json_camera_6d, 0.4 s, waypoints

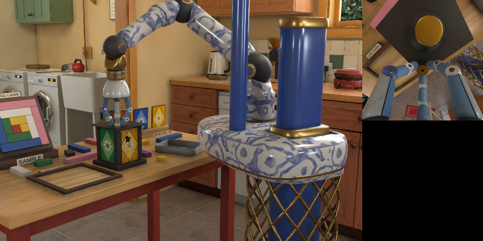R -212 9 1448, -1 96 28, 94 11 -33, 20, tips 0 -19 146, 17 7 146, -14 9 145. Base. Camera 441, 0 -98 -19
{"arm": {"position": [-0.212, 0.009, 1.448], "rotation": [0.350, -0.259, 0.900, 0.937, 0.109, -0.333], "gripper": 0.020, "thumb": [0.000, -0.019, 0.146], "index": [0.017, 0.007, 0.146], "middle": [-0.014, 0.009, 0.145]}, "base": [0.000, 0.000, 0.000]}

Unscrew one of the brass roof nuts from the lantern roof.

{"arm": {"position": [-0.211, 0.010, 1.447], "rotation": [-0.553, -0.239, 0.798, 0.833, -0.150, 0.533], "gripper": 0.005, "thumb": [0.000, -0.009, 0.142], "index": [0.004, 0.001, 0.140], "middle": [-0.004, 0.005, 0.141]}, "base": [0.000, 0.000, 0.000]}
